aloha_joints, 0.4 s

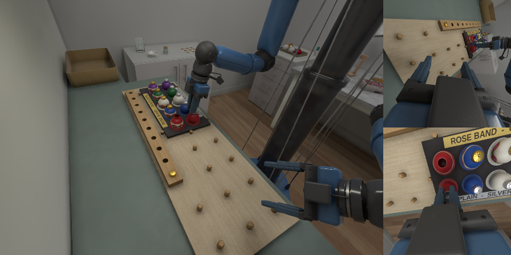R joints 12 -6 115 0 -99 2, 421 -288 94, 17 -4 -98, -24 -97 0, 14. L joints 10 14 87 55 -97 -36, 545 110 167, 12 -81 -58, -64 -51 57, 75. Torso joints 808. Base. Camera 836 130 511, -53 -53 -66, -74 67 7
[0.167, 0.249, 1.521, 0.963, -1.697, -0.636, 0.80, 0.206, -0.110, 2.008, -0.006, -1.723, 0.032, 0.15, 0.808, 0.000, 0.000, 0.000]

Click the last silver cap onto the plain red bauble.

[0.163, 0.255, 1.512, 0.961, -1.693, -0.635, 0.80, 0.210, -0.110, 1.961, -0.004, -1.681, 0.028, 0.15, 0.808, 0.000, 0.000, 0.000]
